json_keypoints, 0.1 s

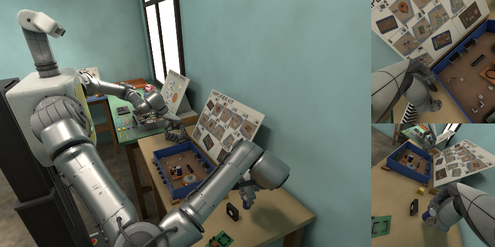R 566 -420 120, 1 0 -100, 34 94 0, 16, tips 16 33 134, 26 65 135, 8 64 135, -11 45 61. L 497 130 110, -18 0 -98, -97 16 18, 50, tips 13 -17 134, 26 -84 135, 7 -84 135, -11 -44 71. Base. Camera 214 -849 684, 31 84 -44, 92 -38 -8
{"right": {"points": [565.3, -419.4, 239.8, 560.1, -436.8, 119.8, 572.1, -403.0, 119.7], "thumb": [15.6, 32.5, 133.5], "index": [26.1, 65.1, 135.3], "middle": [7.5, 64.0, 135.0], "ring": [-10.8, 44.9, 61.4]}, "left": {"points": [518.6, 130.2, 228.5, 463.1, 135.9, 116.6, 531.2, 124.4, 104.2], "thumb": [13.2, -17.5, 133.8], "index": [25.6, -83.6, 135.4], "middle": [7.0, -84.1, 134.9], "ring": [-10.9, -43.8, 70.9]}, "base": [0.0, 0.0, 0.000]}

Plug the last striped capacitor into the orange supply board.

{"right": {"points": [548.4, -365.9, 239.6, 546.7, -375.7, 119.5, 550.4, -354.9, 119.7], "thumb": [18.6, 61.4, 122.6], "index": [23.2, 50.5, 129.7], "middle": [6.3, 50.7, 128.5], "ring": [-10.8, 45.7, 60.3]}, "left": {"points": [538.2, 192.3, 226.0, 477.3, 179.5, 117.6, 545.1, 190.1, 101.2], "thumb": [12.7, -17.0, 133.7], "ring": [-10.9, -43.9, 70.6]}}
